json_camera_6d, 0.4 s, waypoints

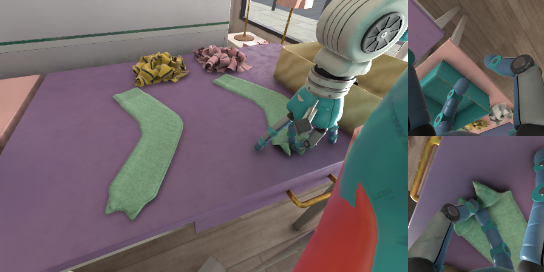R 191 16 369, 0 71 70, -12 -70 71, 0, tips 0 -5 124, 79 0 120, 0 7 123, -81 0 120. L -323 84 -107, -2 71 71, 44 64 -63, 30, tips 0 22 123, 95 0 110, 0 -21 123, -93 0 111. Base. Head -45 45. Camera 1086, 0 -71 -71
{"right": {"position": [0.191, 0.016, 0.369], "rotation": [-0.993, 0.084, -0.086, -0.120, -0.695, 0.709], "gripper": 0.000, "thumb": [0.000, -0.005, 0.124], "index": [0.079, 0.000, 0.120], "middle": [0.000, 0.007, 0.123], "ring": [-0.081, 0.000, 0.120]}, "left": {"position": [-0.323, 0.084, -0.107], "rotation": [0.900, -0.298, 0.318, 0.435, 0.642, -0.631], "gripper": 0.030, "thumb": [0.000, 0.022, 0.123], "index": [0.095, 0.000, 0.110], "middle": [0.000, -0.021, 0.123], "ring": [-0.093, 0.000, 0.111]}, "base": [0.000, 0.000, 0.000], "head": [-0.785, 0.784]}

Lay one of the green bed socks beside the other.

{"right": {"position": [0.190, 0.015, 0.368], "rotation": [-0.991, 0.095, -0.093, -0.133, -0.695, 0.707], "gripper": 0.000, "thumb": [0.000, 0.022, 0.104], "index": [0.076, 0.000, 0.122], "middle": [0.000, -0.027, 0.094], "ring": [-0.077, 0.000, 0.121]}, "left": {"position": [-0.323, 0.083, -0.106], "rotation": [0.898, -0.302, 0.321, 0.440, 0.642, -0.627], "gripper": 0.030, "thumb": [0.000, 0.022, 0.123], "index": [0.097, 0.000, 0.108], "middle": [0.000, -0.021, 0.123], "ring": [-0.096, 0.000, 0.108]}, "base": [0.000, 0.000, 0.001], "head": [-0.787, 0.782]}
